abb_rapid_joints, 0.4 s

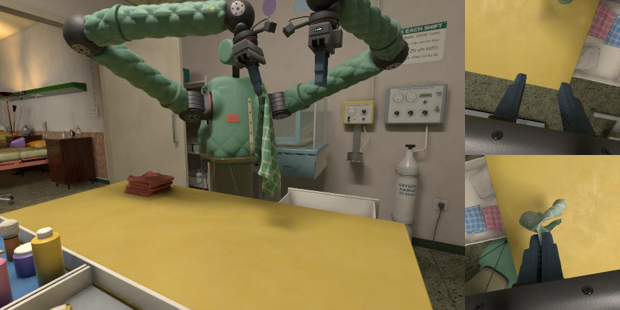R joints 122 43 -102 117 108 -74 24, 675 -80 1222, 18 21 -96, 74 -67 0, 2. L joints 112 32 -92 97 109 -96 -66, 765 59 1232, 0 -1 -100, -74 67 -1, 40. Torso joints 653. Base. Camera 1330 -298 1143, -97 20 -16, 21 98 -2
T_ROB_R: MoveAbsJ [121.9,43.0,-101.5,116.8,108.3,-74.4,24.2], vmax, fine, tool0;
T_ROB_R: g_MoveTo 1.8;
T_ROB_L: MoveAbsJ [111.6,32.0,-92.4,97.0,108.8,-96.1,-66.2], vmax, fine, tool0;
T_ROB_L: g_MoveTo 39.8;
Set_torso [652.5];
Set_base [0.0,0.0,0.0];

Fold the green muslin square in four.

T_ROB_R: g_MoveTo 0.0;
